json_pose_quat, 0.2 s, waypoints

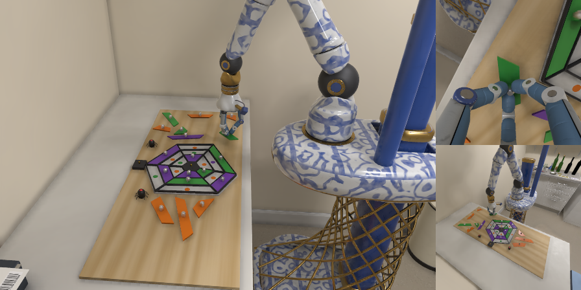R 373 -133 62, 0 0 -100, 100 8 0, 8, tips 0 -9 146, 12 6 146, -10 6 146. Base. Camera 348 993 675, 5 -86 -51, -100 -7 2
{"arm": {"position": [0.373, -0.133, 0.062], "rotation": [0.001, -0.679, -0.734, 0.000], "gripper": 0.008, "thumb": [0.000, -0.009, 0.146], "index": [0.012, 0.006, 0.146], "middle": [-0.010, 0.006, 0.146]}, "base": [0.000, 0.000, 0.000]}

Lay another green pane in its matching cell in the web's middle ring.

{"arm": {"position": [0.402, -0.111, 0.072], "rotation": [0.001, -0.569, -0.822, 0.000], "gripper": 0.000, "thumb": [0.000, -0.001, 0.142], "index": [0.001, 0.000, 0.140], "middle": [0.000, 0.000, 0.140]}, "base": [0.000, -0.001, 0.000]}
